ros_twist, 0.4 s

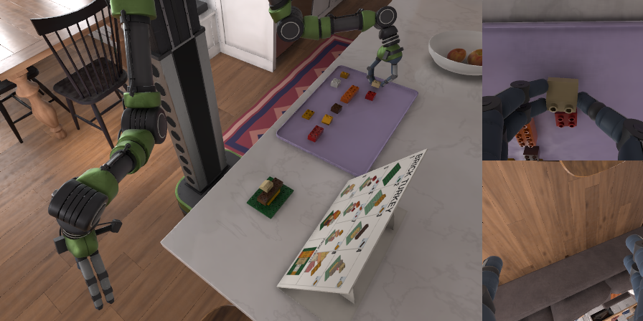R 387 -743 184, 27 -40 -88, 95 -6 32, 126, tips 0 -75 146, 12 74 147, -12 74 147. L 560 444 44, -2 -26 -97, 100 -9 0, 27, tips 0 21 145, 12 -23 146, -12 -22 147. Base. Camera 827 -681 872, -43 45 -78, 78 63 -7

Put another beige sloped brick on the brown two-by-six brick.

right_twist: {linear: {x: 0.000, y: 0.000, z: 0.000}, angular: {x: 0.00, y: 0.00, z: 0.00}}
right_gripper: {position: 0.126}
right_thumb: {thumb_x: 0.000, thumb_y: 0.000, thumb_z: 0.000}
right_index: {index_x: 0.000, index_y: 0.000, index_z: 0.000}
right_middle: {middle_x: 0.000, middle_y: 0.000, middle_z: 0.000}
left_twist: {linear: {x: -0.007, y: -0.218, z: 0.056}, angular: {x: -0.01, y: -0.02, z: -0.48}}
left_gripper: {position: 0.012}
left_thumb: {thumb_x: 0.000, thumb_y: -0.006, thumb_z: 0.000}
left_index: {index_x: 0.000, index_y: 0.002, index_z: 0.000}
left_middle: {middle_x: 0.000, middle_y: 0.003, middle_z: 0.000}
cmd_vel: {linear: {x: 0.000, y: 0.000}, angular: {z: 0.000}}
